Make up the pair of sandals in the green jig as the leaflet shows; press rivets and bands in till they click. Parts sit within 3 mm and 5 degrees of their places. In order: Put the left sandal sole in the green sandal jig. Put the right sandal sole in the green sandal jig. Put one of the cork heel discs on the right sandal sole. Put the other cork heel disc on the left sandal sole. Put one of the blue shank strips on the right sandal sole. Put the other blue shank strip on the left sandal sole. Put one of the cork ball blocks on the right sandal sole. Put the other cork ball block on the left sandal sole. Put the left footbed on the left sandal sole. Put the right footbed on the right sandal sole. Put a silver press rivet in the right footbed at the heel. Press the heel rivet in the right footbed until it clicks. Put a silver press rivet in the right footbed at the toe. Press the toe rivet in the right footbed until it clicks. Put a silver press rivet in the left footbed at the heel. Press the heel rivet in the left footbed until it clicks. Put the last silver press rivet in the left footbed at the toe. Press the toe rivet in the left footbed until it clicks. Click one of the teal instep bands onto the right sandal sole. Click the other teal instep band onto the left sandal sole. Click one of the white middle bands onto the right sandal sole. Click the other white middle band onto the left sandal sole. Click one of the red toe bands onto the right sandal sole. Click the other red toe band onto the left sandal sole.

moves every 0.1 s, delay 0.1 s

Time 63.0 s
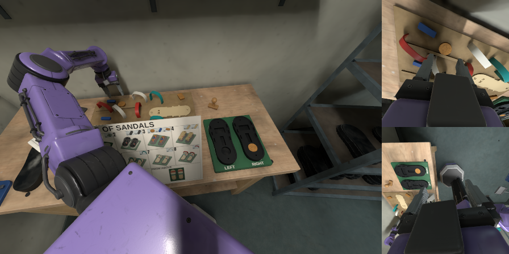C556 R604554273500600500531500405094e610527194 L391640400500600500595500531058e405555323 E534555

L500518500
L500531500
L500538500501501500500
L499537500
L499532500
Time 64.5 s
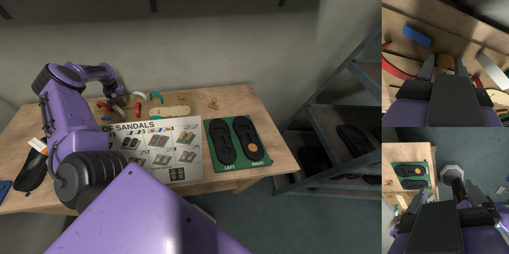C556 R604554273500600500531500405094e610527194 L391659400500600501595500530046e408565328 E534555

L500500500500500500494
hold
L500500499500500500494
hold
L500500500500499500494
hold
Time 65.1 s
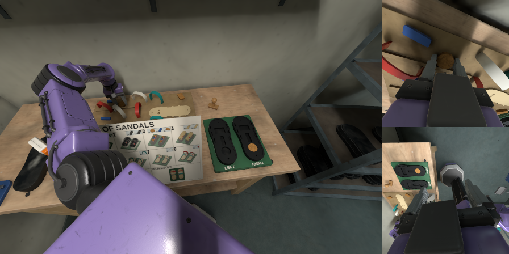C556 R604554273500600500531500405094e610527194 L391659400500600501595500530042e408565327 E534555

hold
hold
L500489500
L502477499e492488493
L512462498e489477487
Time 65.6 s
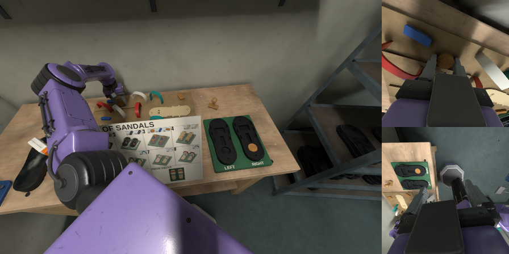C556 R604553273500600500531500405094e610527194 L391656400500600501595500531042e407563326 E534555

L525455495
L542460492
L556472489
L565486488
L570494488e520473503
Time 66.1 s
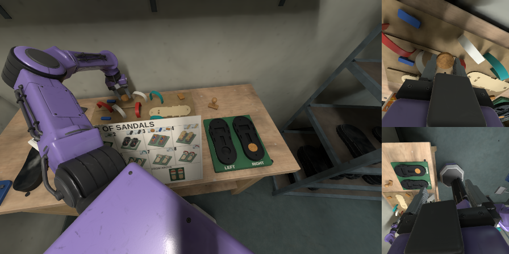C556 R604553273500600500531500405094e610527194 L408642398500600501595500531042e408549323 E534555

L571498487e522478505
L572498487e524480506
L571498487e528482508
L572498487e531484509
L572499487
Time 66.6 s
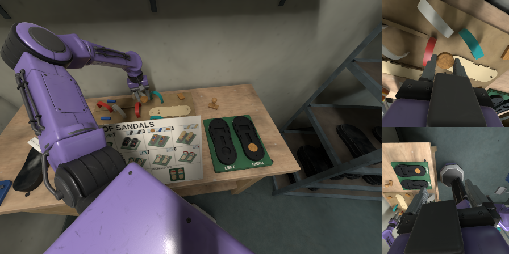C556 R604553273500600500531500405094e610527194 L438641393500600501595500531042e418540326 E534555

L572498488
L571498488
L571498488e540492509
L571498487e540494508
L571498487e541496507
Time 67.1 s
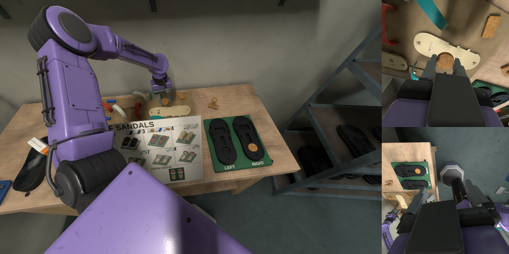C556 R604553273500600500531500405094e610527194 L467641388500600501595500531042e435535329 E534555

L571498486e543497505
L570499485e544499503
L569498480e544498500
L567498475e543497497
L563498468e540494493
